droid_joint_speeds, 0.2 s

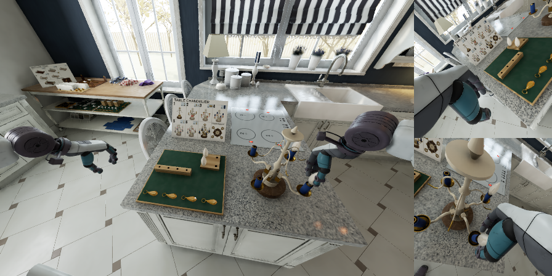R joints 112 71 -109 122 75 -75 62, 537 -325 229, -37 4 -93, 91 -15 -37, 43, tips 21 27 154, 30 89 155, 5 90 154. L joints 104 109 -106 122 84 -44 -2, 427 559 199, 0 0 -100, -97 26 0, 40, tips 22 -28 153, 30 -89 155, 6 -88 155. Torso joints 555. Base. Head 13 40. Camera 130 19 696, 75 17 -64, 22 -98 0

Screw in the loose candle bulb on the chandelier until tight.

[0.04, -0.09, -0.05, -0.18, 0.44, 0.24, -2.01, 0.64, 0.000, 0.000, 0.000, 0.000, 0.000, 0.000, 0.000, 0.000, 0.000, 0.00, 0.01, 0.00, 0.00, 0.00, 0.00, -0.01, 0.66, 0.000, 0.000, 0.000, 0.000, 0.000, 0.000, 0.000, 0.000, 0.000, 0.001, 0.002, 0.001, 0.00, 0.00, 0.00]
